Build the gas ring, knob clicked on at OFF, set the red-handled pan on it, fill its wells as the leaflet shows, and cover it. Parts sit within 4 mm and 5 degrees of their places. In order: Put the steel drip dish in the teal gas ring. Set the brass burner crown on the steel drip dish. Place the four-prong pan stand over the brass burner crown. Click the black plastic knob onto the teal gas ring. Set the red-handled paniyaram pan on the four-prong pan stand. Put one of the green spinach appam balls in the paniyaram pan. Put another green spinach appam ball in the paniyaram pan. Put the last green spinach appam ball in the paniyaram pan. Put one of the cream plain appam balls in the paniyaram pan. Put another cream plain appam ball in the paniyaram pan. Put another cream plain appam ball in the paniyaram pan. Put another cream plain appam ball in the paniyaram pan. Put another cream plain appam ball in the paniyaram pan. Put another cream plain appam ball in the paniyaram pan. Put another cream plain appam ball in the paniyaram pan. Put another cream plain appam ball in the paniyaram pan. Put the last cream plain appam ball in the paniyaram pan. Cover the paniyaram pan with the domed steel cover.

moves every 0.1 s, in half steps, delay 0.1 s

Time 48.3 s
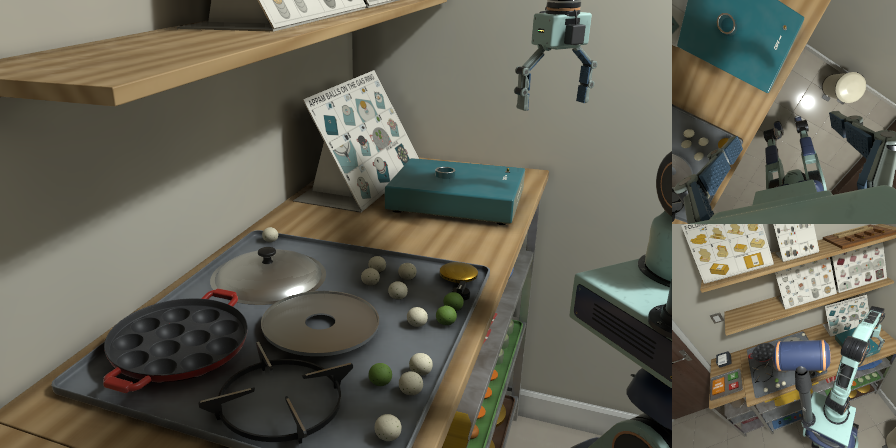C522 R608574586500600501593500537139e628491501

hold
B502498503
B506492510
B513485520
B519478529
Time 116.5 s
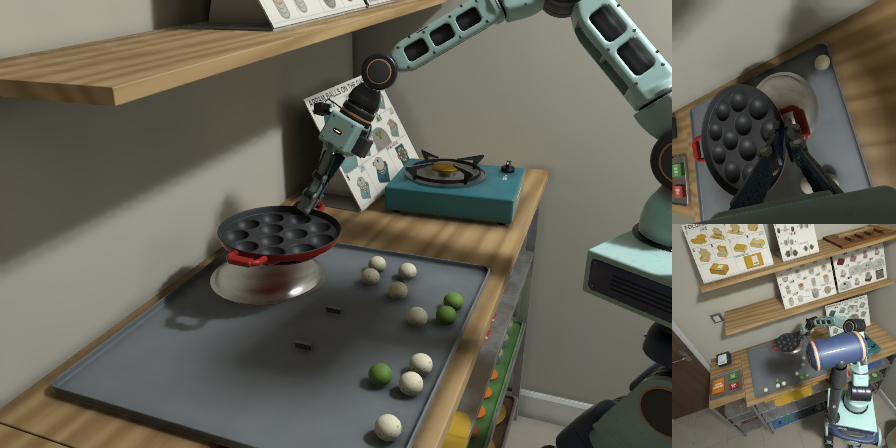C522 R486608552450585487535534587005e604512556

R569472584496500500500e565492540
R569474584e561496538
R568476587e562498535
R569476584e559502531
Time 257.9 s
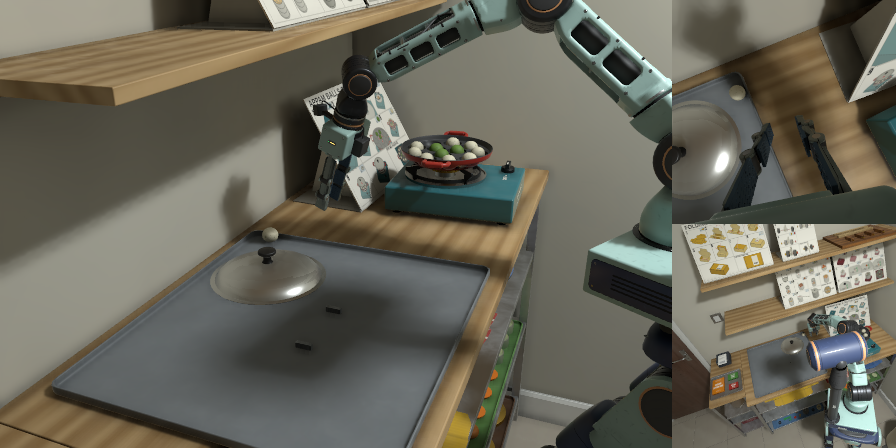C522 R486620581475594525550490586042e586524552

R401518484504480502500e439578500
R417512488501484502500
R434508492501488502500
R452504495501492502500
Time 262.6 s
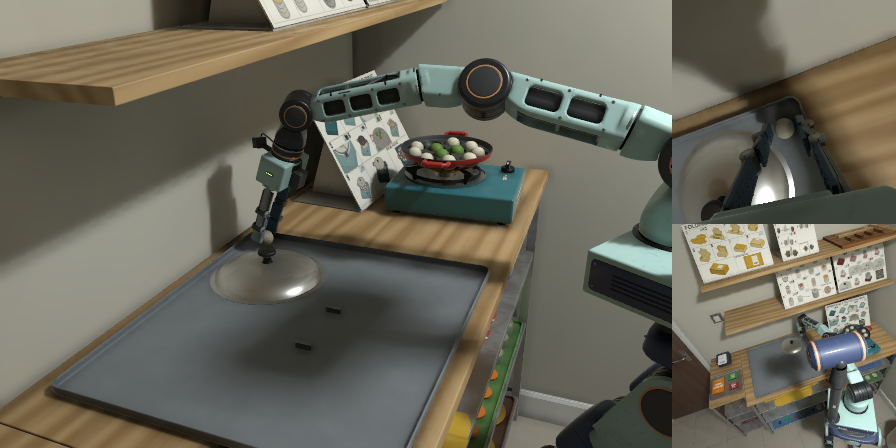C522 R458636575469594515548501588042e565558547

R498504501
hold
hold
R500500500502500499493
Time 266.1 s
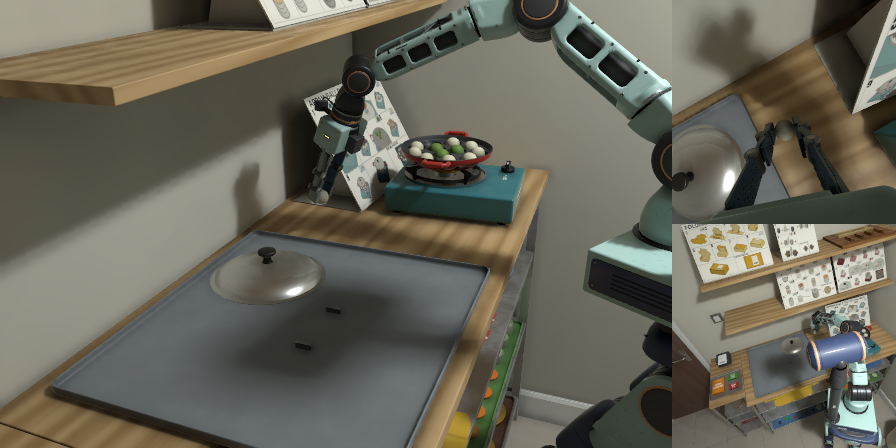C522 R493618594470593523563501577032e594521559

R593464551500518500500
R590458550499520498500
R585454551499520498500
R582448553499520498500
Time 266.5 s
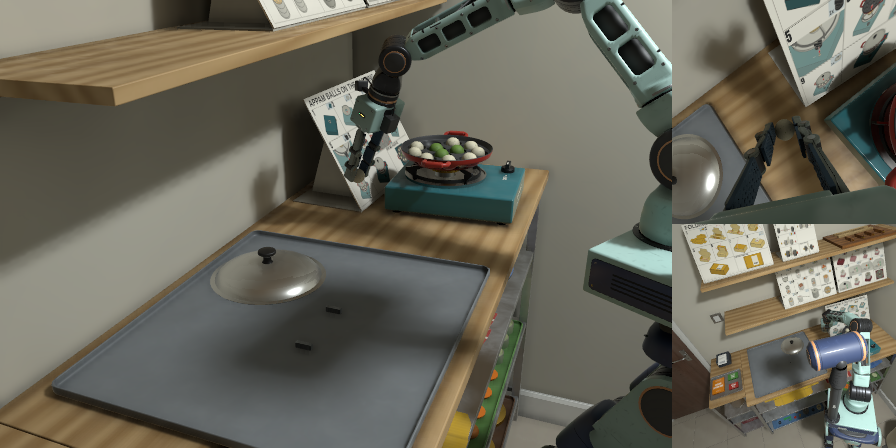C522 R513609606473592527574502568032e608510557

R580446556499522498500e551474494
R575450564499520498500
R575456571499520498500
R572466575499518498500
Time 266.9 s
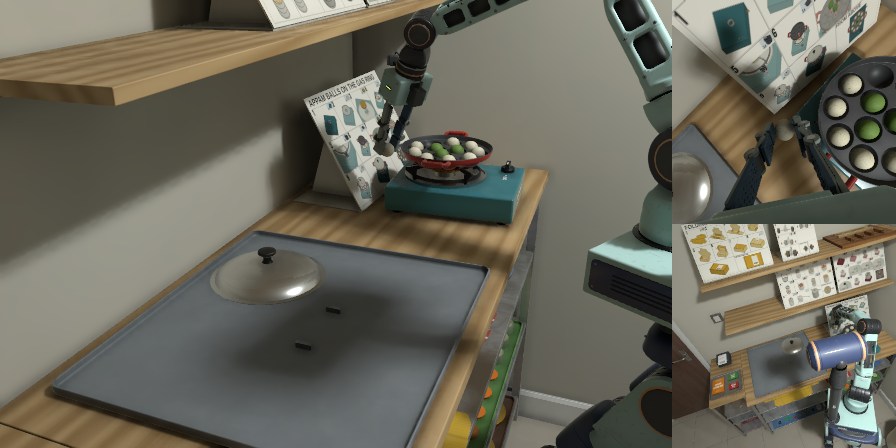C522 R529598620478593530583502556032e618506557

R571476581499518498500
R572488585499518498500
R571496588499516498500
R568504587499514498500e520520537
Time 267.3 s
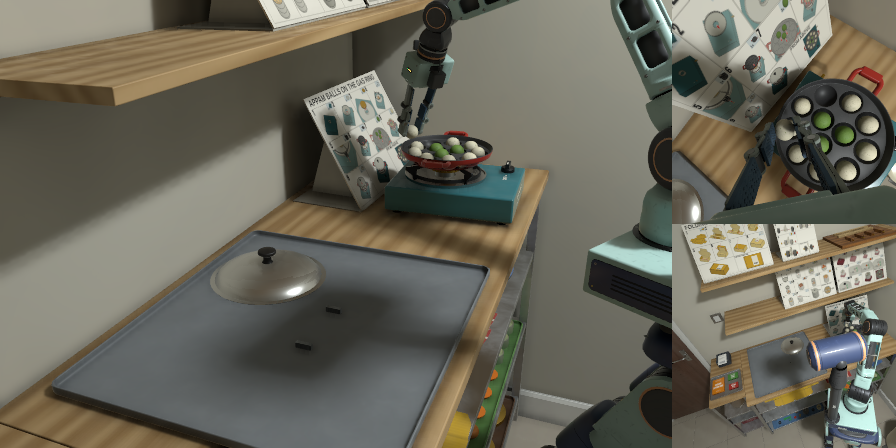C522 R545595638483593532590502544032e622507561

R562510581499512498500e517524539
R551516567499510498500e511524533
R538522550499508498500
R520532525
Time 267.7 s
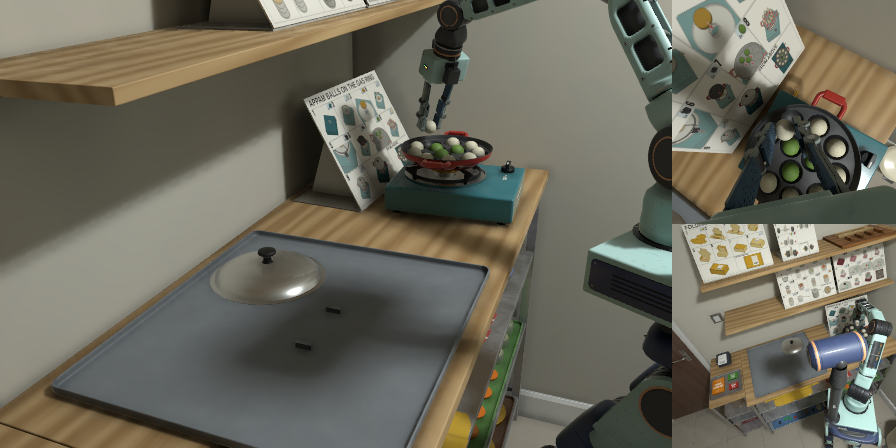C522 R556598653486594531593501537032e625512569

R505536508502502499500
R500532500
R497522499
R500516500
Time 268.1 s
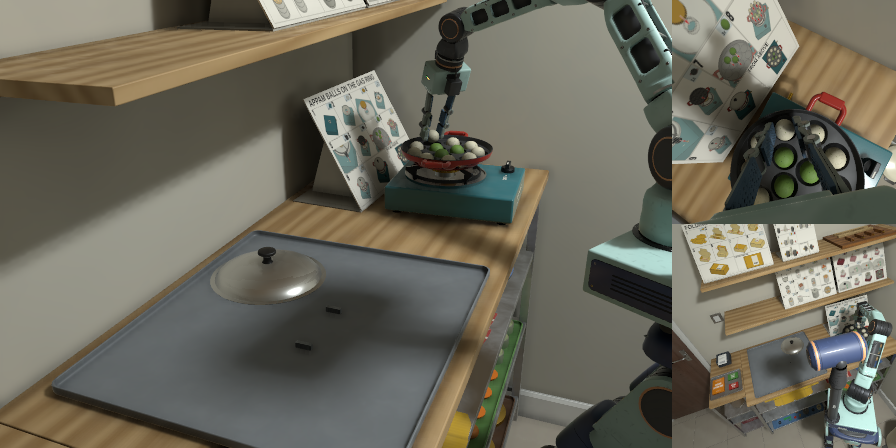C522 R557605654487594532593501536032e624514570

R500510500500500500506
R500506500
R500502500
hold
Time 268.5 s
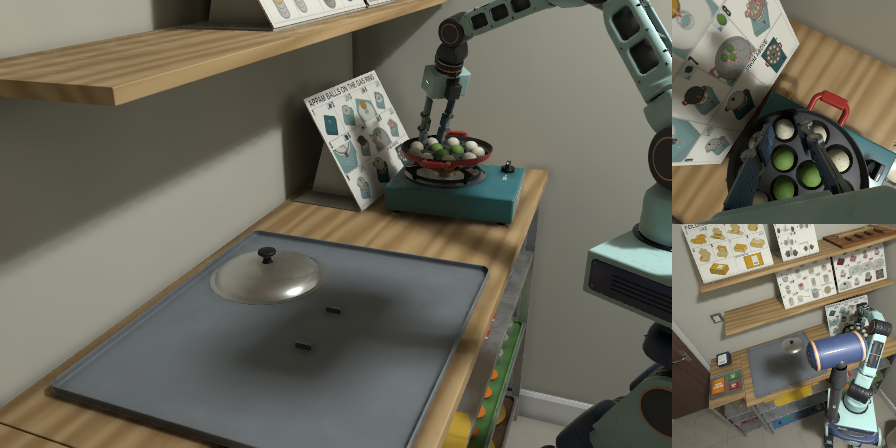C522 R557606654487594532593501536039e624514571

hold
hold
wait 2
R501482497
R502464492
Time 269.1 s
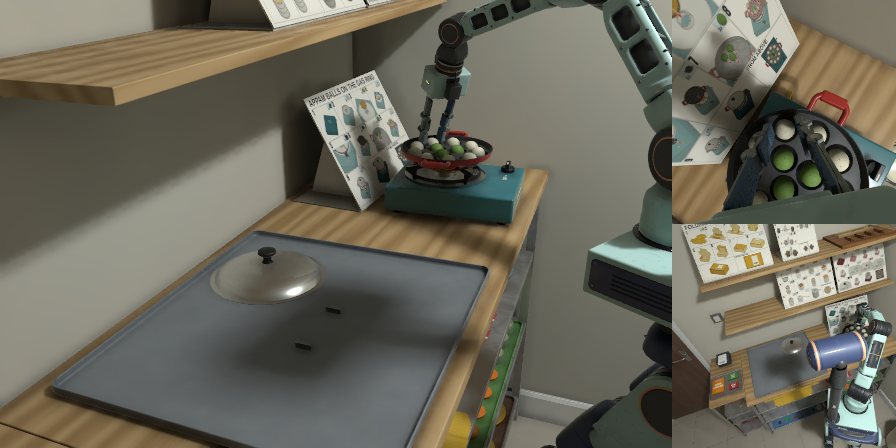C522 R557605654487594532593501536039e624514570

R500458488
R493466481500496500518
R477476460500492500500
R462482434501488502500
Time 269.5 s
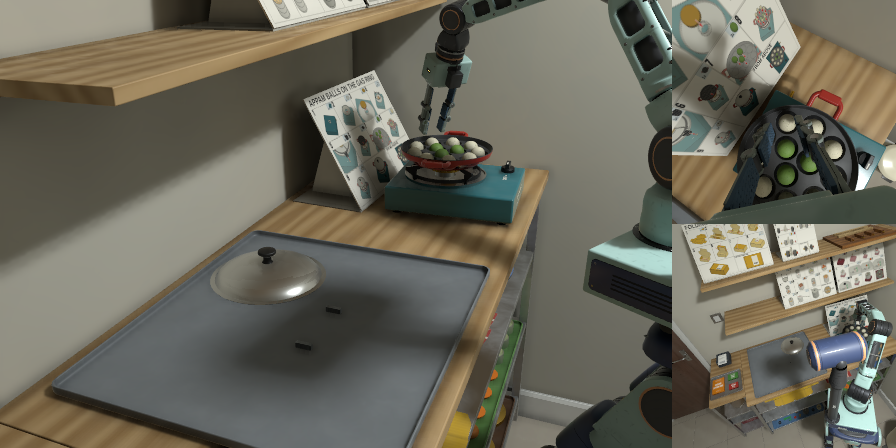C522 R555598649486594532592501539045e625510566

R450488416501482502500
R446494409500480500500
R446498406500480500500e500480469
R444500403498478501500e499482472
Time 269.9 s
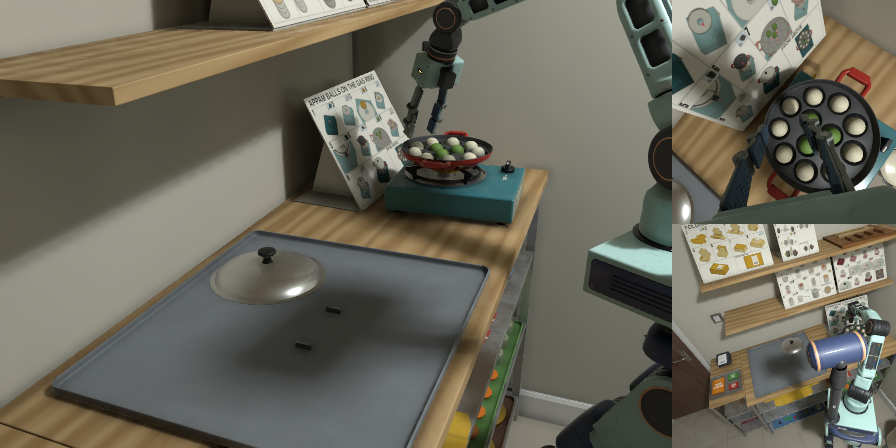C522 R544596629481593530586501552057e625504558

R450504404498476501500e496484474
R450508404497474499500
R449512402497474499500
R450518401496472498500
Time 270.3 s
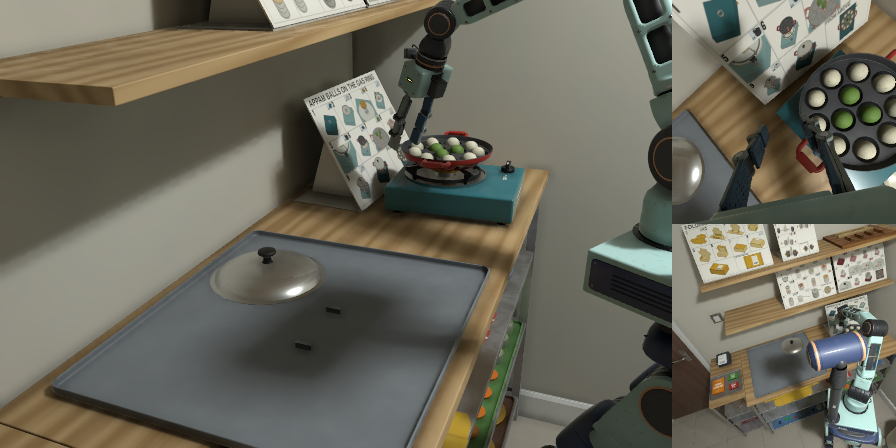C522 R533597608476594525575501567057e623501552

R455524401496470498500
R460528405496472498500
R460534402496470498500
R462538404496470498500
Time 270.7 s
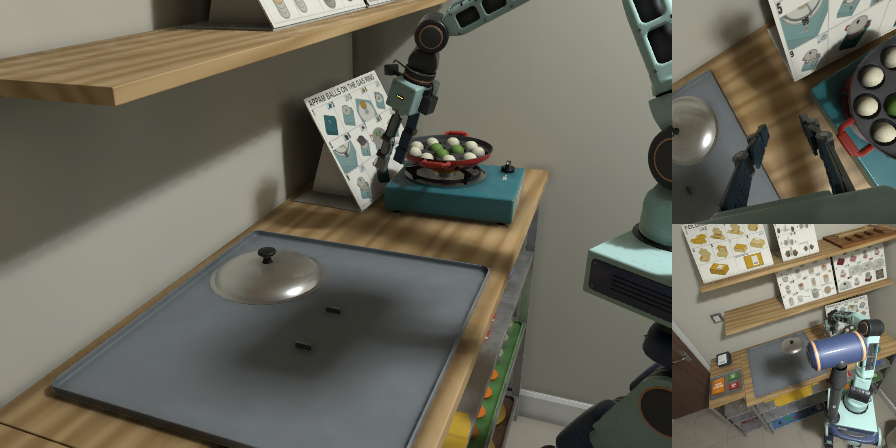C522 R524603586473595518558502581057e620501550

R464542407496470498500
R464546407498470497500e470518512
R462550408497470495500e462524514
R458550413497472495500e452526511
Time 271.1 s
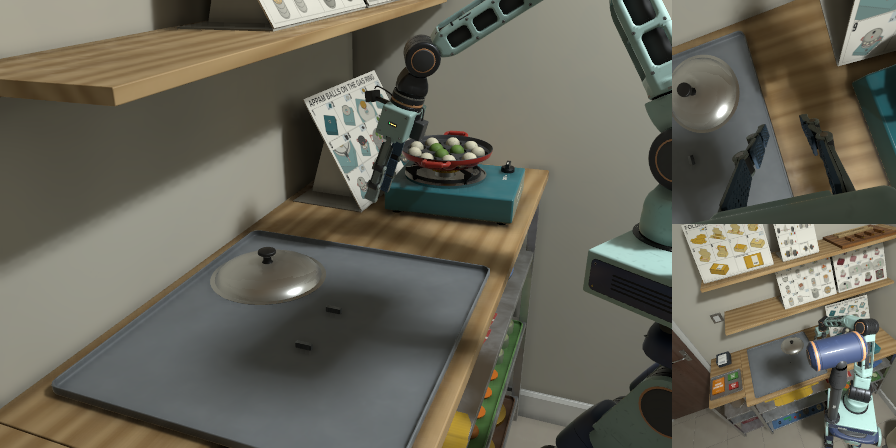C522 R516613566473596510538502592057e612504551

R449546418498472497500e443532507
R440544419498474497500e435540505
R428534429500476496500e428548505
R414524438500476496500
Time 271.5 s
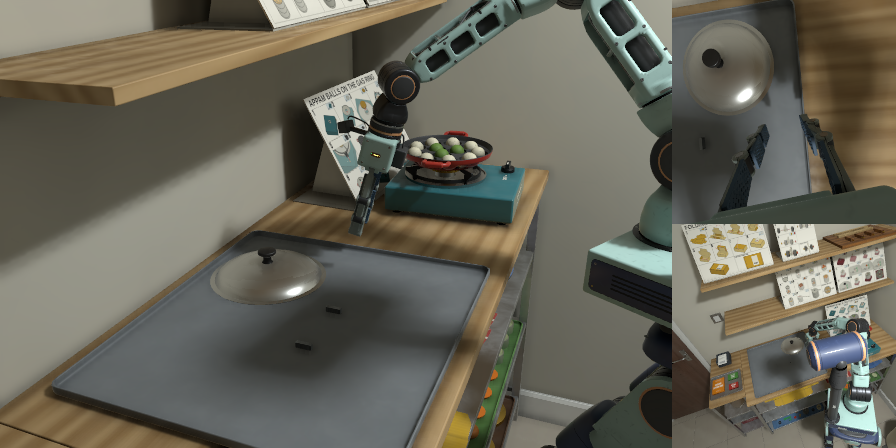C522 R503622549475597504520501598057e598513552

R404512451499478494500
R399500462500480496500
R396490473500480496500
R400484480501482497500
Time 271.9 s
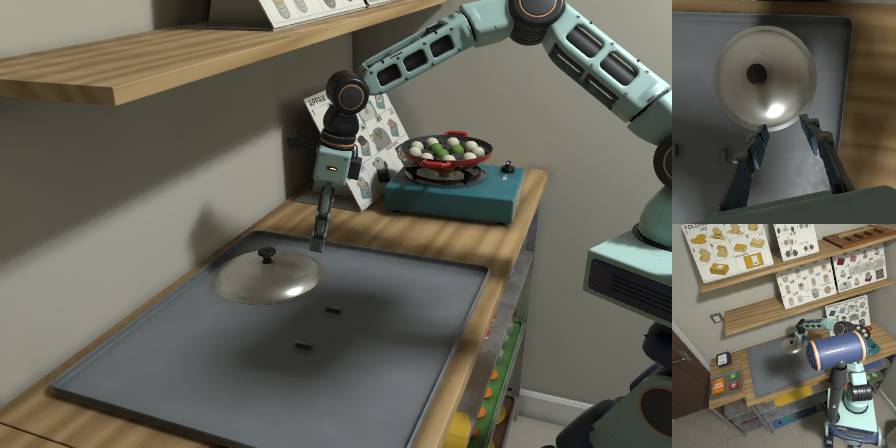C522 R482623539480598500504501600057e580528549

R414486487501488497500
R433486494
R450488498501498502500
R467490499
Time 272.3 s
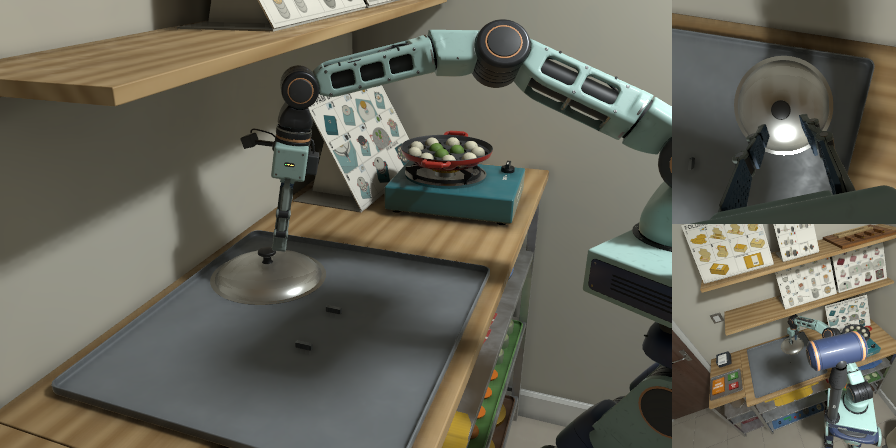C522 R467621537482598499498501600057e567543541

R479494501501500502500
R485496502
R489500502
R493500500
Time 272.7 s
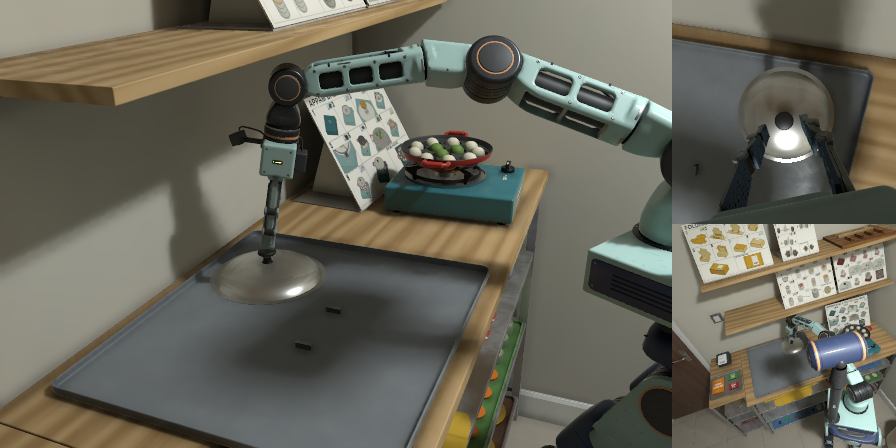C522 R464620537482598499498501600057e564547538

R494500499
hold
hold
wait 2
R498516501
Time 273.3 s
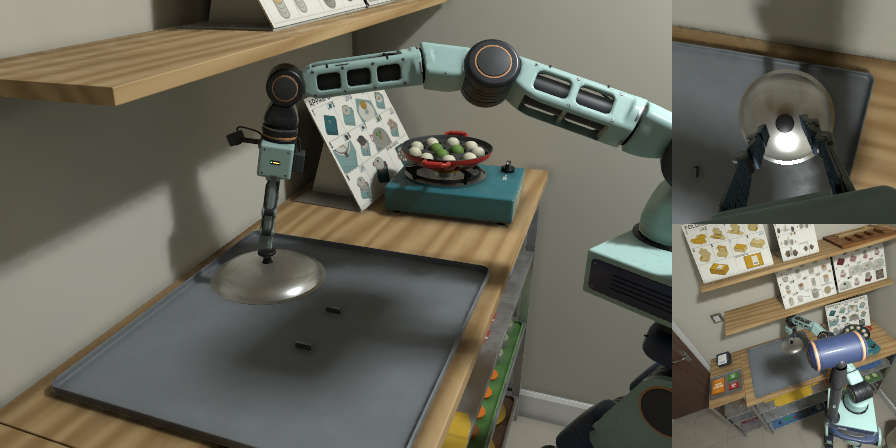C522 R463620537482598499498501600057e564548537

R497532502
R497534502501500497500
R497524499
R499514498
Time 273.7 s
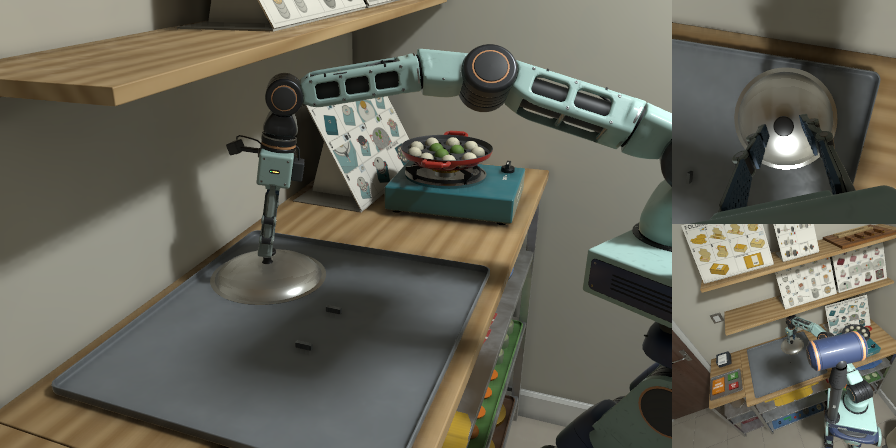C522 R462626538483599499498500600057e562552537

R500510500
hold
hold
hold
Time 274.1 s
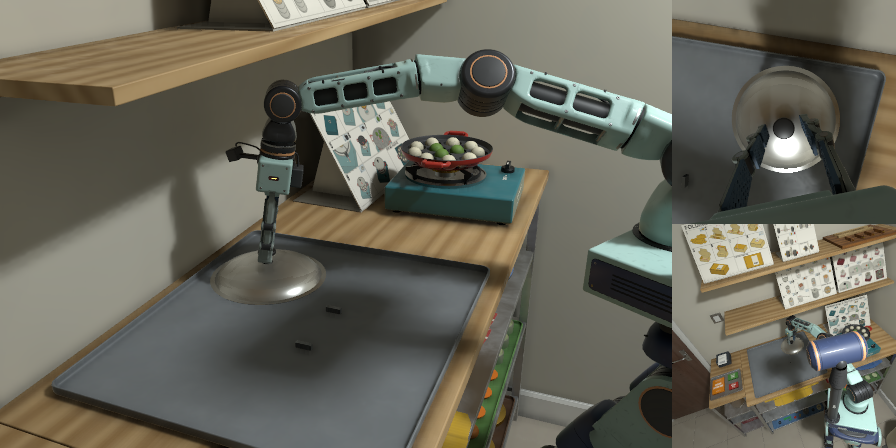C522 R462628538483598499498500600057e562552537

R500500500500500500466
hold
hold
hold
hold
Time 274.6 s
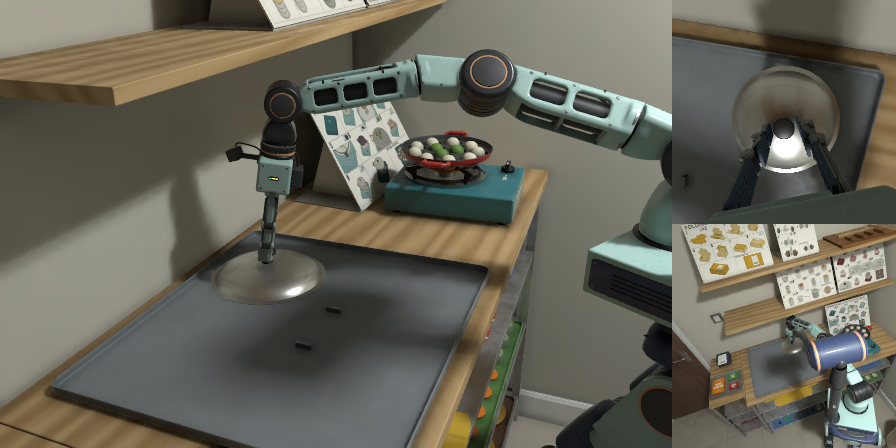C522 R462628537483598499498500600035e562552537

hold
R500498500
R500486500
R500472500
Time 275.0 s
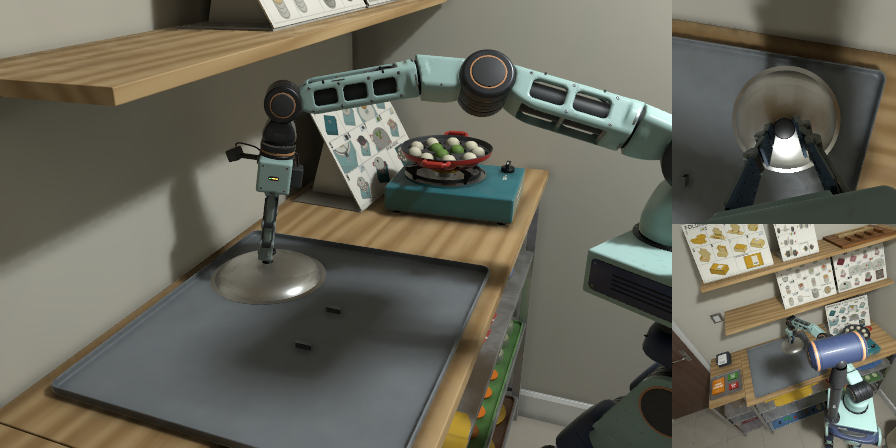C522 R462627538483599499498500600035e562552537

R500466500
R500472500
R499484498
hold
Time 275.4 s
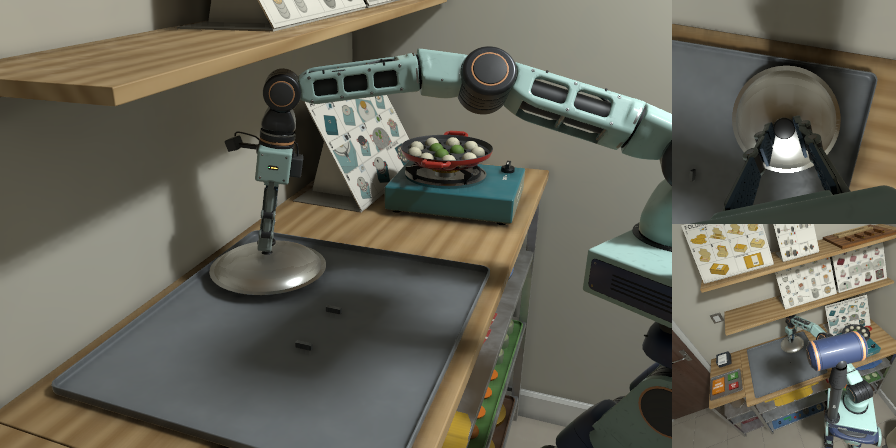C522 R462622538483598499498500600035e562550536

hold
hold
R522500498500502500500
R548502494498506501500e545434550
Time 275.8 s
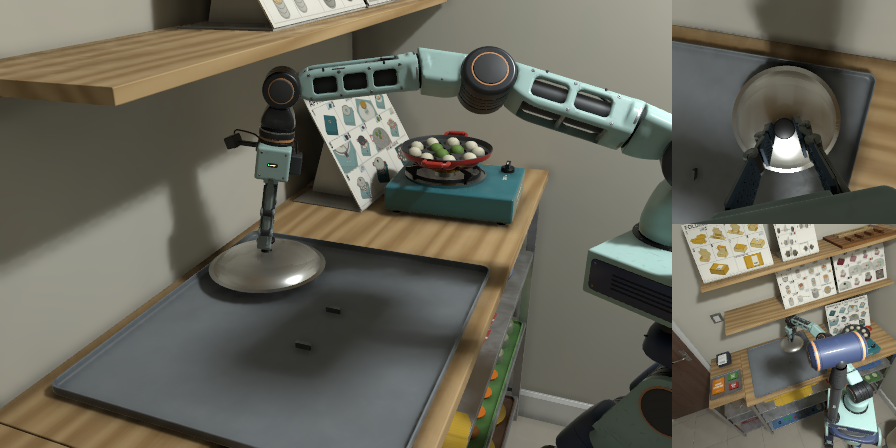C522 R462622537483599499498500600035e564548537

R578498496498508501500
R596496499498508501500
R607490506499510498500
R611480516498512497500
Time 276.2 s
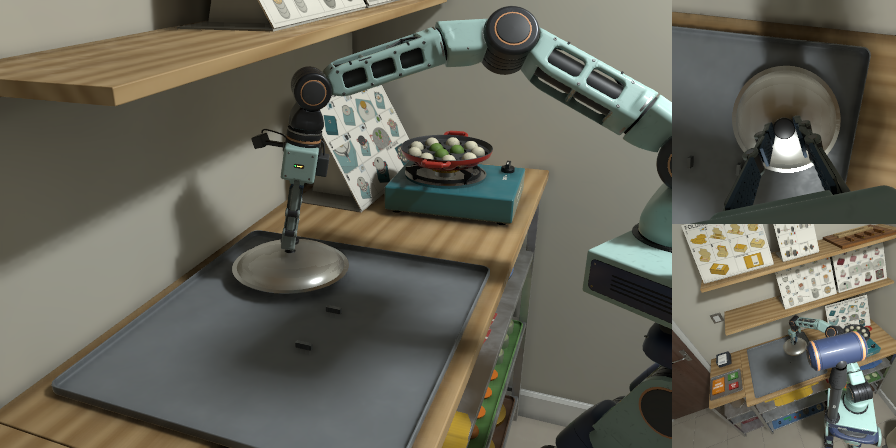C522 R479621537481598500504501600035e580527548

R602464528498512497500
R593452539498512497500e581436516
R582446548500514496500e576448512
R576440559500516496500
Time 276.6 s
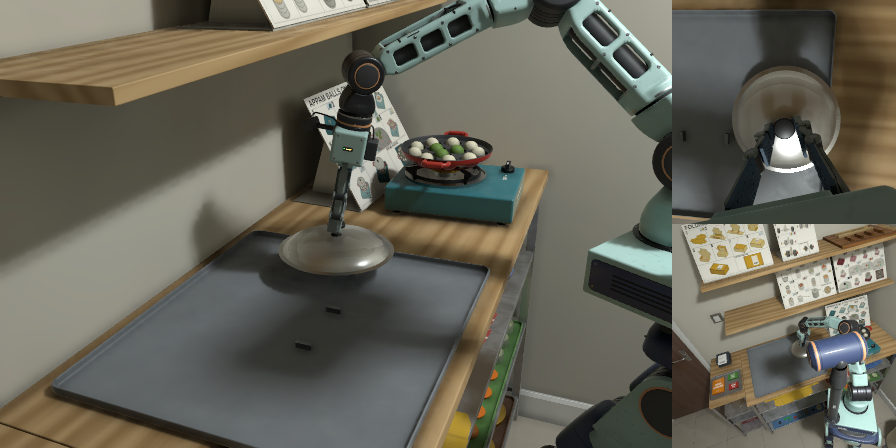C522 R500613544481598501513501599035e599512551

R568438561498516497500
R564438566499516498500
R562440570499516498500
R560442574499516498500
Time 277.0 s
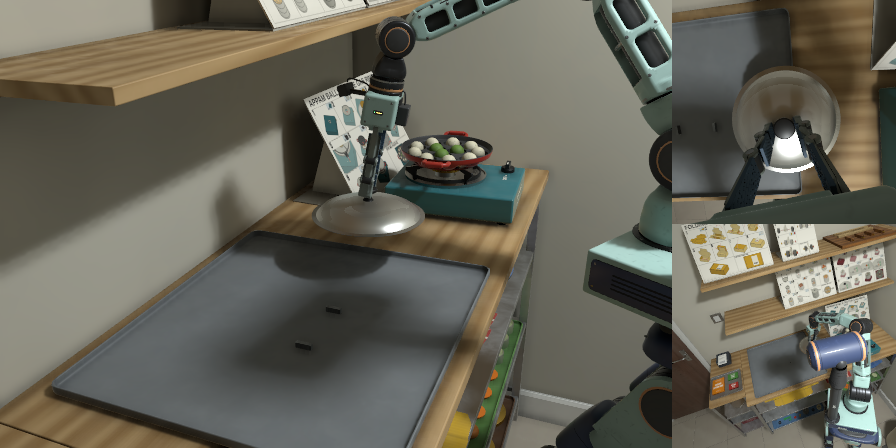C522 R515599558482598503526502597035e613503550

R557448577500516500500
R559450584502518499500e547484499
R557458585502518499500
R558464589500516500500
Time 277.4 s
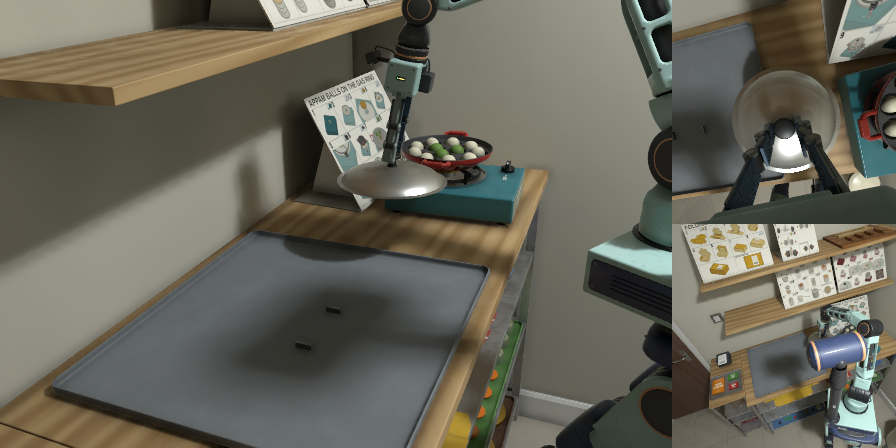C522 R528588576483598505538502593035e624499549

R559474591499516498500
R559480595502516499500
R555490593502514499500
R557494596502514499500
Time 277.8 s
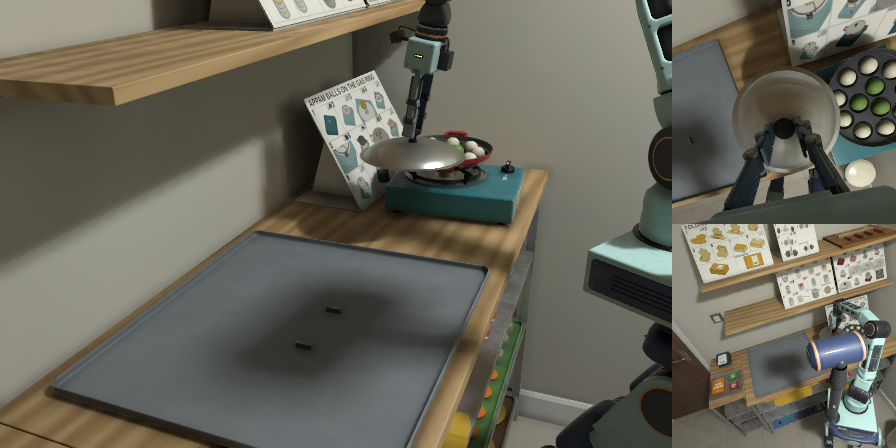C522 R540583596484598507549501587035e629499552

R556502595500514500500
R555506593500514500500
R554510591502512499500e516520537
R553514589502510499500e515524540
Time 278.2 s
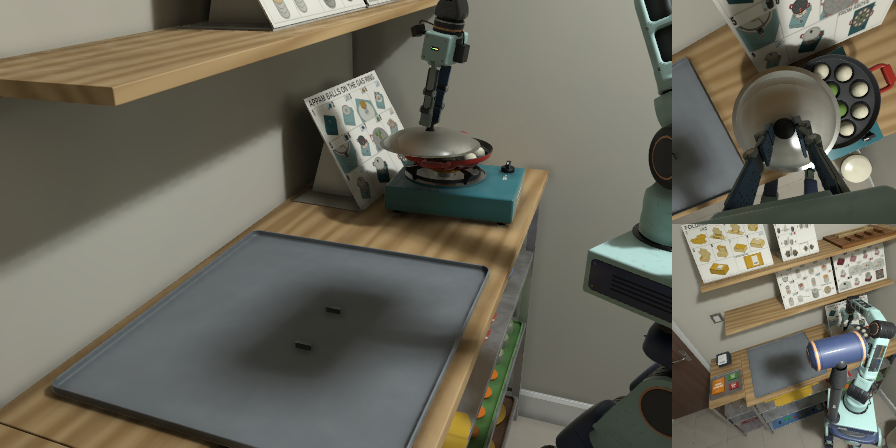C522 R552584617485598509557502582035e633503559

R542516571502508499500e510520531
R532512555502508499500
R521508538
R516508525
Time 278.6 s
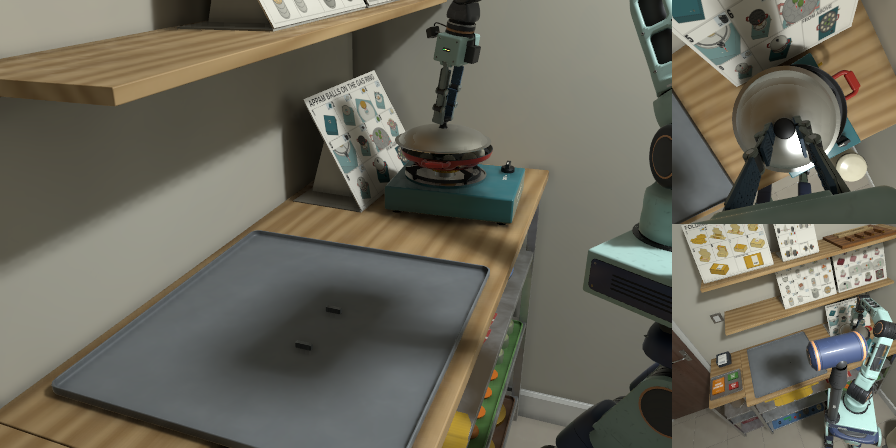C522 R561587632486599510562501578035e634507565

R509504515
R506502510
R503502508
R503504505
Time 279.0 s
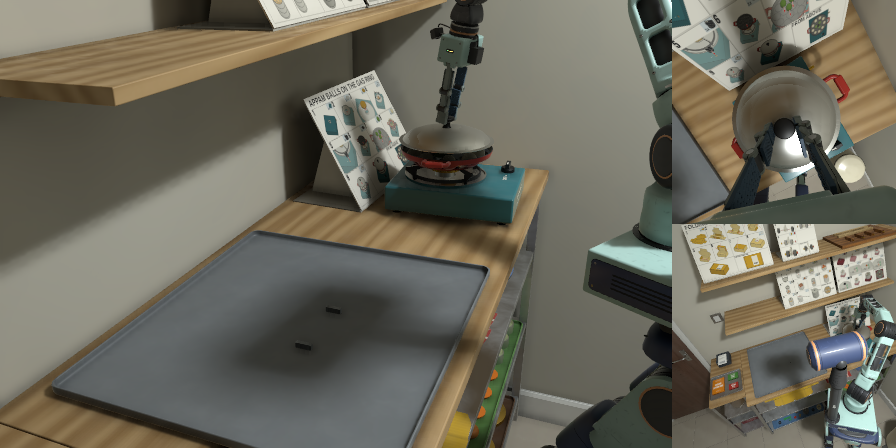C522 R563588636486598510562501578035e634508567

hold
hold
R500498500
hold
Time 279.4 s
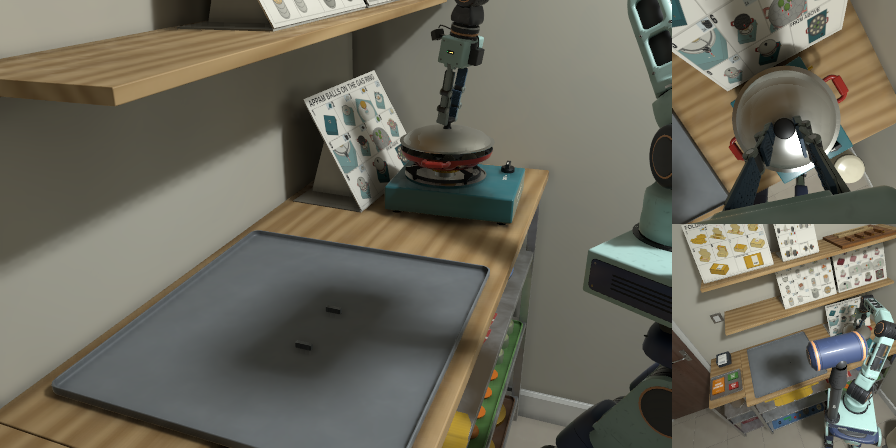C522 R563589636486598510562501578035e635508567

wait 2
R499508498
R499516498
R500516500
R500508500501502502500
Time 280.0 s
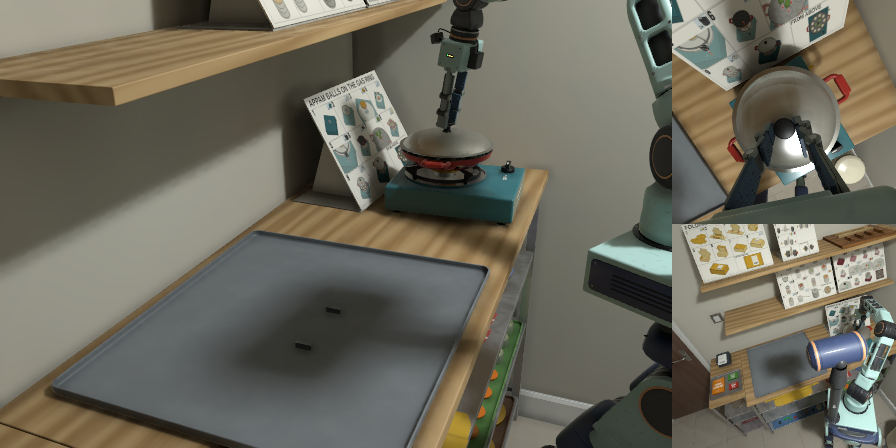C522 R563592636486599510562501578035e634509567

R502504499
R502504499
hold
hold
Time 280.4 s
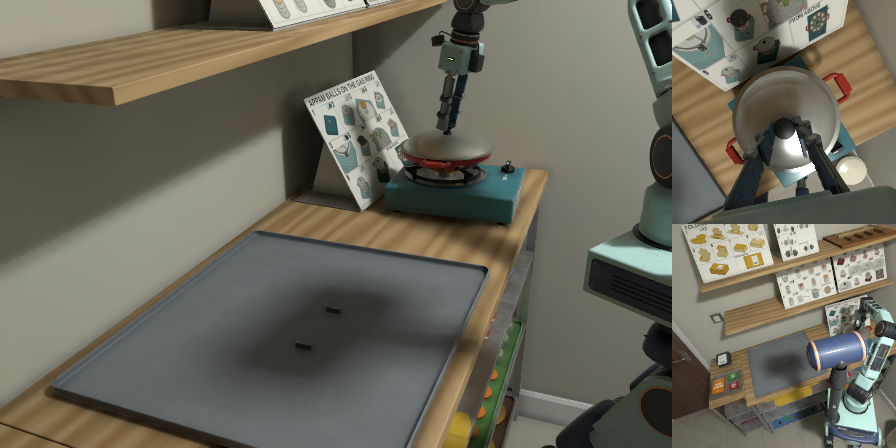C522 R563592636486598511563500578035e635508567

hold
hold
hold
R500502500500500500514
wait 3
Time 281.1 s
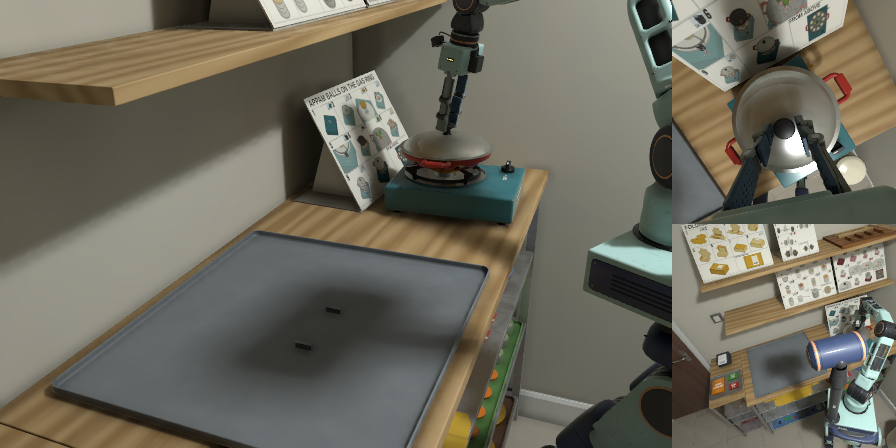C522 R563593636486598511563500578049e635508567

hold
hold
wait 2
R500482500
R503464498500500500532
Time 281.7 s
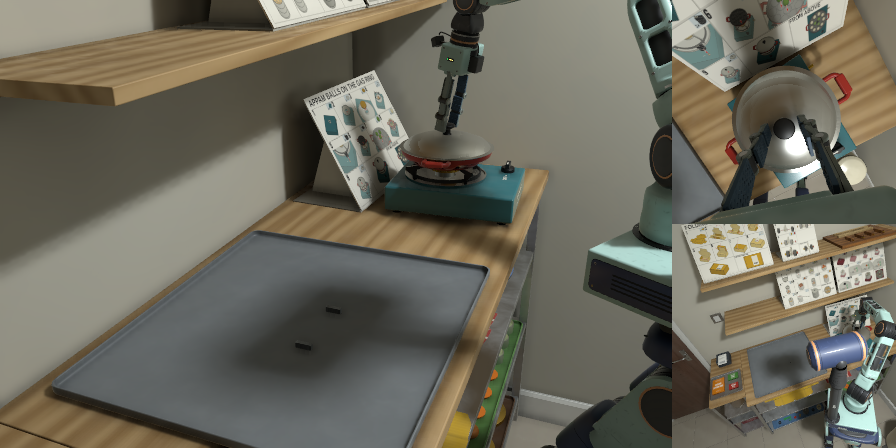C522 R563591636486598511563500578049e635508567

R514456492
R529454487
R547444480
R556438477
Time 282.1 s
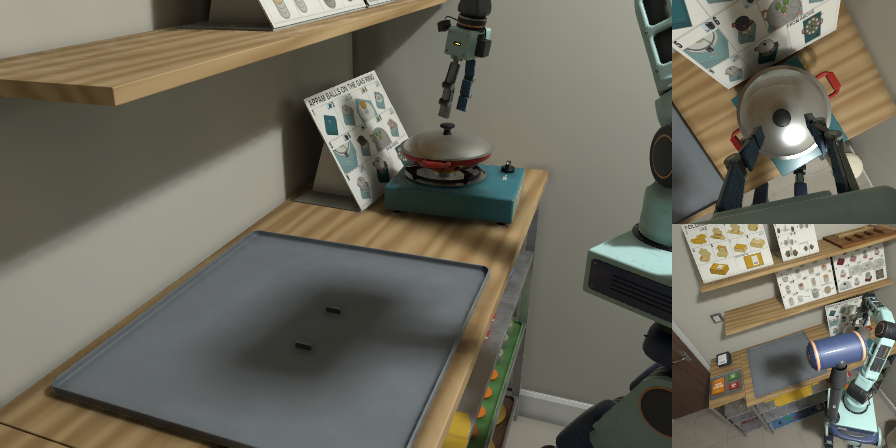C522 R569581633486598511563500578081e638503560

R550446478
R541460482
R528474488
R516484492
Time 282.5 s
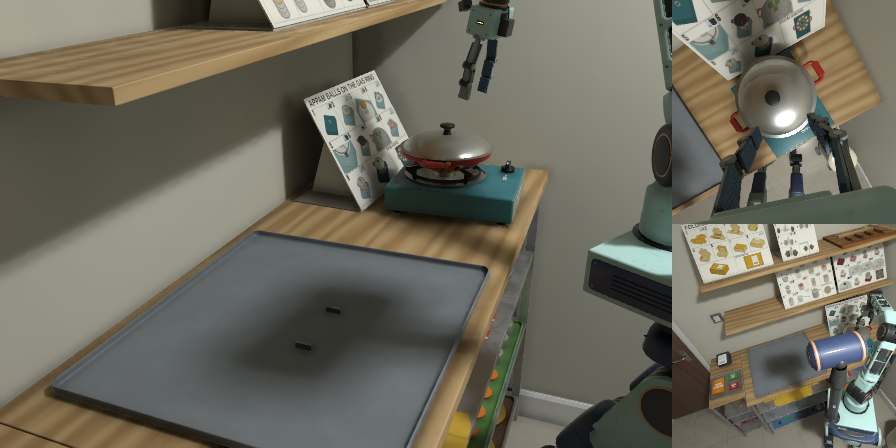C522 R578571630486598512563500578081e643498552

R508494497
R503498501
hold
hold
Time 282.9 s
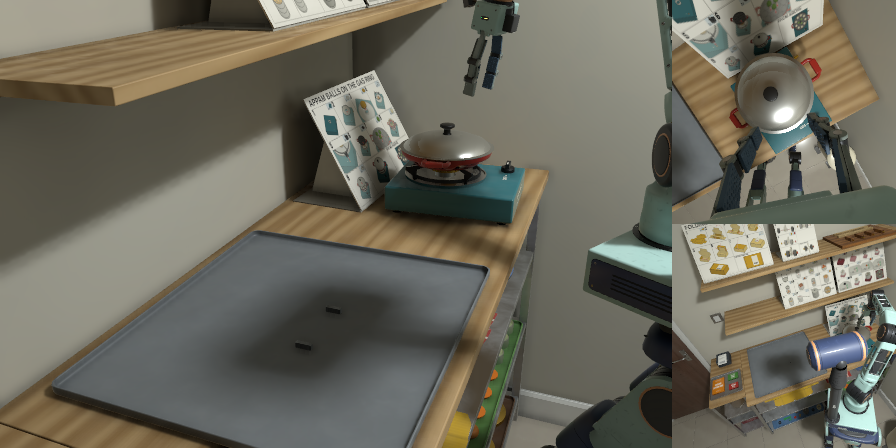C522 R579570629486598511563500578081e643498552

hold
hold
hold
hold
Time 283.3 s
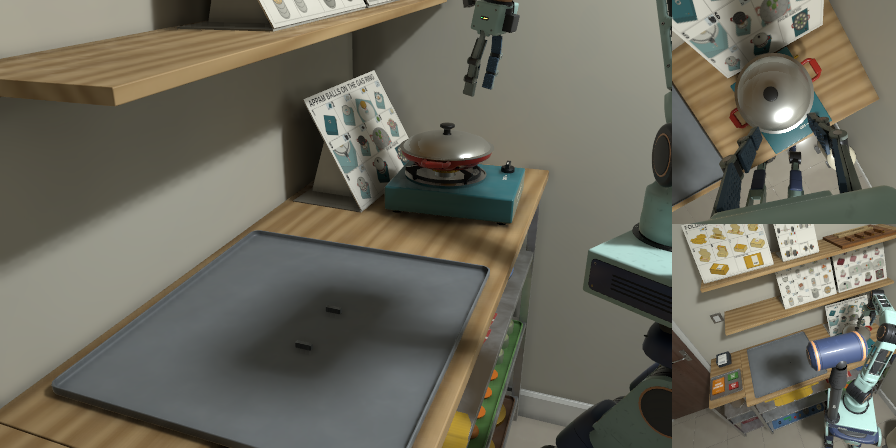C522 R579570629486598511563500578081e643498552

hold
hold
